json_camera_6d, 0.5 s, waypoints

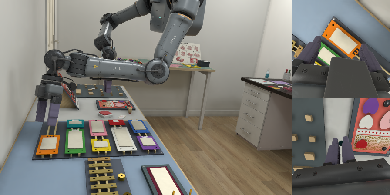R -227 -41 1509, -10 96 27, 50 29 -82, 11. L -346 78 886, -14 99 -5, -67 -6 74, 94. Base. Camera 1276, 10 -96 -27
{"right": {"position": [-0.227, -0.041, 1.509], "rotation": [0.860, -0.059, 0.507, 0.502, 0.285, -0.817], "gripper": 0.011}, "left": {"position": [-0.346, 0.078, 0.886], "rotation": [-0.728, -0.139, -0.671, -0.671, -0.058, 0.739], "gripper": 0.094}, "base": [0.000, 0.000, 0.000]}

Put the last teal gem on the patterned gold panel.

{"right": {"position": [-0.208, -0.002, 1.416], "rotation": [0.724, -0.119, 0.679, 0.682, 0.263, -0.682], "gripper": 0.009}, "left": {"position": [-0.345, 0.078, 0.885], "rotation": [-0.728, -0.139, -0.671, -0.671, -0.059, 0.740], "gripper": 0.094}, "base": [0.000, 0.000, 0.000]}
